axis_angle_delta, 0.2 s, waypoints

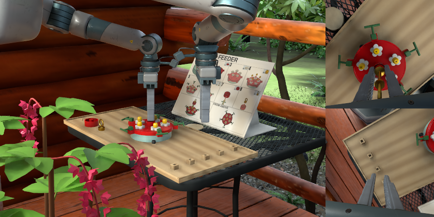R 449 -461 879, 1 0 -100, 85 52 1, 22. L 554 -201 817, 0 0 -100, -86 -51 0, 26. Camera -816 -1031 1292, 84 48 -27, 50 -87 0

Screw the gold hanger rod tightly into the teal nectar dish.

right position: 0.0 0.0 0.0
left position: 0.0 -0.1 -0.1; rotation: 0.00 0.00 -1.00 36.0; gripper: 0.0
